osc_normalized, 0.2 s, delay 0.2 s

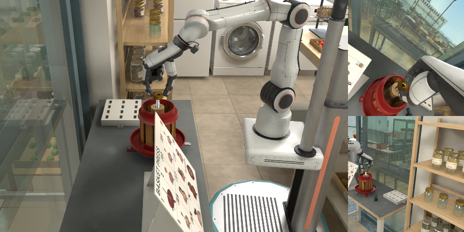R 556 227 267, 1 0 -100, 99 14 1, 18, tips 21 39 176, 22 93 178, 9 63 89, -14 60 80, -31 60 73. Base. Camera 388 1469 870, 7 -87 -49, -99 -10 2

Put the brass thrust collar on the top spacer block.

[0.000, 0.003, -0.064, 0.007, -0.004, 0.001, 0.95, 0.000, 0.000, 0.000, 0.000, 0.000, 0.000, 0.000, 0.000, 0.000, 0.000, 0.000, 0.000, 0.000, 0.000, 0.000, 0.000, 0.000, 0.000]
